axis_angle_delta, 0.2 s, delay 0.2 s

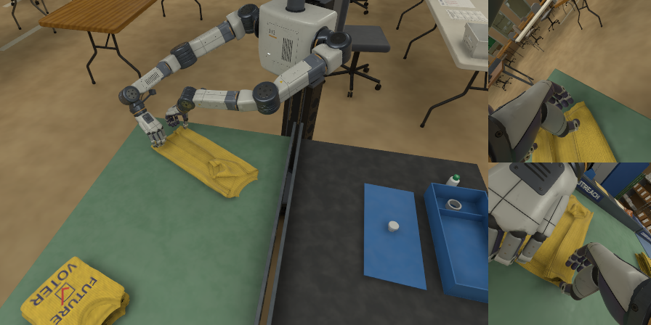R 649 -257 842, 0 0 -100, -5 100 0, 35, tips 15 22 124, 21 71 126, 4 72 125, -13 72 122, -28 74 109. L 512 -264 843, 0 0 -100, -6 100 0, 35, tips 15 -22 124, 21 -72 126, 4 -71 125, -13 -72 122, -27 -74 109. Camera 1187 727 1769, -52 -46 -71, -66 75 0

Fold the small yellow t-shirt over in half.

right position: -0.1 1.2 0.9; rotation: 0.82 0.47 0.32 0.1; gripper: 3.5; thumb: 0.0 0.0 0.0; index: 0.0 0.0 -0.1; middle: 0.0 0.0 0.0; ring: 0.0 0.0 0.0; little: 0.0 0.0 0.0
left position: -0.1 1.1 0.9; rotation: 0.02 0.97 -0.26 0.1; gripper: 3.5; thumb: 0.0 0.0 0.0; index: 0.0 0.0 0.0; middle: 0.0 0.0 0.0; ring: 0.0 0.0 0.0; little: 0.0 0.0 0.0
